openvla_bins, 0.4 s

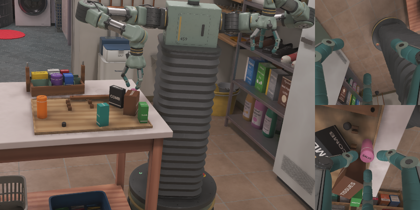R -109 -96 1995, -8 93 37, 100 8 0, 39, tips 0 -28 146, 24 14 146, -24 14 147. L 486 -266 1950, -8 93 37, -91 8 -41, 92, tips 0 53 146, 47 -27 147, -46 -27 147. Base. Camera 1648, 8 -93 -37

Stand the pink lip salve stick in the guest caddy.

126 141 132 128 128 128 70 128 128 128 128 128 128 128 128 128 128 128 128 128 128 128 164 128 128 128 128 128 128 128 128 128 128 128 128
